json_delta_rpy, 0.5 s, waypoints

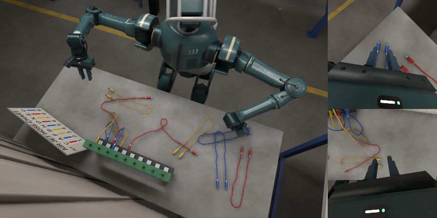R 361 -431 1034, 33 5 -94, 17 -99 0, 28. L 262 438 870, -31 52 -79, 85 52 1, 28. Base. Camera 742 191 1935, -36 -18 -91, -37 93 -3

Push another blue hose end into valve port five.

{"right": {"position": {"x": 0.0, "y": 0.0, "z": 0.4}}, "left": {"position": {"x": -2.7, "y": 3.6, "z": -22.3}, "rotation": {"roll": 0.0, "pitch": 0.0, "yaw": 1.0}}, "base": {"forward": -0.1, "left": 0.2, "turn_left": 0.0}}
